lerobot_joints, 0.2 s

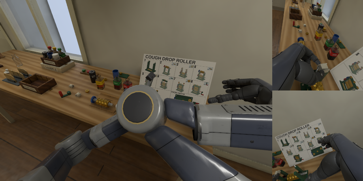R joints -40 103 55 134 -59 -110 -16, 424 -244 341, 58 58 -57, 71 -70 0, 96, tips 15 -12 123, 21 106 124, 4 106 125, -13 107 122, -28 104 102. L joints 0 56 -59 90 -13 -106 135, 597 18 176, 74 -27 -61, -34 -94 0, 8, tips 16 -31 124, 16 -63 125, 6 -45 63, -10 -43 55, -22 -42 51. Torso joints 549. Base. Camera 120 3 582, 78 3 -63, 4 -100 0
{"right_j1.pos": -40.2, "right_j2.pos": 102.8, "right_j3.pos": 54.8, "right_j4.pos": 134.4, "right_j5.pos": -58.6, "right_j6.pos": -109.9, "right_j7.pos": -16.5, "right_grip.pos": 100, "right_thumb_x.pos": 15.0, "right_thumb_y.pos": -12.1, "right_thumb_z.pos": 123.0, "right_index_x.pos": 21.1, "right_index_y.pos": 105.7, "right_index_z.pos": 124.2, "right_middle_x.pos": 4.0, "right_middle_y.pos": 106.4, "right_middle_z.pos": 125.3, "right_ring_x.pos": -12.5, "right_ring_y.pos": 106.7, "right_ring_z.pos": 121.6, "right_little_x.pos": -28.1, "right_little_y.pos": 104.4, "right_little_z.pos": 102.2, "left_j1.pos": 0.0, "left_j2.pos": 56.0, "left_j3.pos": -58.9, "left_j4.pos": 89.9, "left_j5.pos": -13.0, "left_j6.pos": -106.2, "left_j7.pos": 134.8, "left_grip.pos": 8, "left_thumb_x.pos": 15.8, "left_thumb_y.pos": -31.2, "left_thumb_z.pos": 123.6, "left_index_x.pos": 15.6, "left_index_y.pos": -62.8, "left_index_z.pos": 125.4, "left_middle_x.pos": 6.5, "left_middle_y.pos": -45.4, "left_middle_z.pos": 62.7, "left_ring_x.pos": -9.8, "left_ring_y.pos": -42.9, "left_ring_z.pos": 55.5, "left_little_x.pos": -22.0, "left_little_y.pos": -41.8, "left_little_z.pos": 50.6, "t1.pos": 549.4, "forward.pos": 0.0, "left.pos": 0.0, "turn_left.pos": 0.0}

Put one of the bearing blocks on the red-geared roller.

{"right_j1.pos": -40.2, "right_j2.pos": 102.7, "right_j3.pos": 54.9, "right_j4.pos": 134.4, "right_j5.pos": -58.6, "right_j6.pos": -109.9, "right_j7.pos": -16.5, "right_grip.pos": 100, "right_thumb_x.pos": 14.9, "right_thumb_y.pos": -12.0, "right_thumb_z.pos": 123.1, "right_index_x.pos": 21.1, "right_index_y.pos": 105.6, "right_index_z.pos": 124.3, "right_middle_x.pos": 3.9, "right_middle_y.pos": 106.3, "right_middle_z.pos": 125.3, "right_ring_x.pos": -12.6, "right_ring_y.pos": 106.7, "right_ring_z.pos": 121.6, "right_little_x.pos": -28.2, "right_little_y.pos": 104.3, "right_little_z.pos": 102.2, "left_j1.pos": 0.5, "left_j2.pos": 55.6, "left_j3.pos": -60.2, "left_j4.pos": 89.9, "left_j5.pos": -12.8, "left_j6.pos": -105.8, "left_j7.pos": 135.9, "left_grip.pos": 0, "left_thumb_x.pos": 17.9, "left_thumb_y.pos": -49.3, "left_thumb_z.pos": 117.6, "left_index_x.pos": 18.6, "left_index_y.pos": -43.3, "left_index_z.pos": 118.1, "left_middle_x.pos": 6.4, "left_middle_y.pos": -45.4, "left_middle_z.pos": 62.7, "left_ring_x.pos": -9.9, "left_ring_y.pos": -42.3, "left_ring_z.pos": 56.1, "left_little_x.pos": -21.6, "left_little_y.pos": -41.8, "left_little_z.pos": 50.6, "t1.pos": 549.7, "forward.pos": 0.0, "left.pos": 0.1, "turn_left.pos": 0.0}
